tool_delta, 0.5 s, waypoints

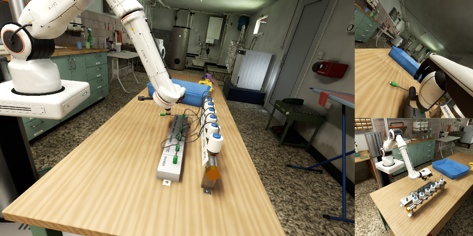R 0 332 868, 12 83 55, 5 -56 83, 15, tips 24 41 154, 24 93 157, 9 62 105, -14 57 94, -30 55 84. Base. Camera 421, 5 42 91, 99 -12 0

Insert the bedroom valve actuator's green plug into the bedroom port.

R513534548544549489501t500499501i500501500m500500500r500500500l500500500 B501500500
